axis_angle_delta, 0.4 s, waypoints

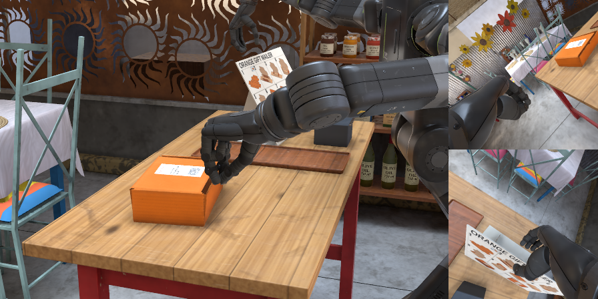R 403 -657 303, -42 21 -88, 83 -30 -47, 45, tips 15 17 124, 21 76 126, 4 77 125, -12 78 122, -27 80 109. L 440 580 263, 28 -20 -94, -77 54 -34, 0, tips 15 -45 123, 24 -50 125, 5 -49 125, -10 -43 56, -22 -42 51. Base. Camera 403 1465 574, 4 -96 -29, -100 -4 0

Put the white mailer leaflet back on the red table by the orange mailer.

right position: -0.7 -1.6 -0.3; rotation: -0.56 0.76 -0.33 3.5; gripper: 4.5; thumb: 0.0 0.1 0.0; index: 0.0 0.0 0.0; middle: 0.0 -0.1 0.0; ring: 0.0 0.0 0.0; little: 0.0 0.0 0.0
left position: 0.0 0.0 0.0; rotation: -0.92 -0.40 -0.04 0.1; gripper: 0.0; thumb: 0.1 -1.0 -0.4; index: -0.2 0.6 -0.3; middle: 0.0 0.6 -0.3; ring: 0.0 0.0 0.0; little: 0.1 0.0 0.1
base: 0.0 0.0 0.0
